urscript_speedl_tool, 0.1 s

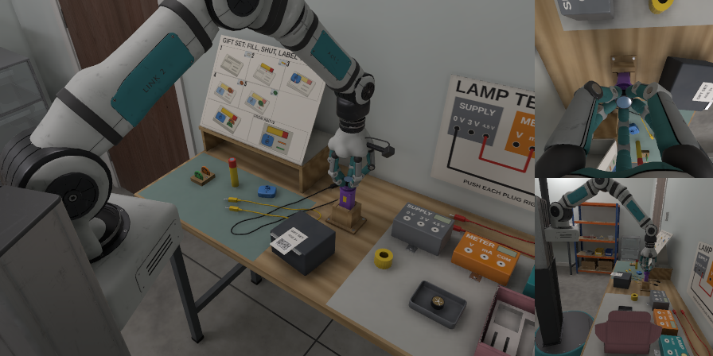R 166 655 870, 0 100 0, -100 0 9, 23, tips 0 -19 146, 18 -6 147, 12 16 147, -12 16 147, -19 -6 146. Camera 1601, -4 59 80, 100 6 0

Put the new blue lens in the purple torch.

speedl(in_tool([0.000, 0.000, 0.000, 0.00, 0.00, 0.00]), a=5)
rq_move(216)
set_thumb([0.000, 0.000, 0.000])
set_index([0.000, 0.000, 0.000])
set_middle([0.012, 0.004, 0.002])
set_ring([0.000, 0.000, 0.000])
set_little([0.000, 0.000, 0.000])
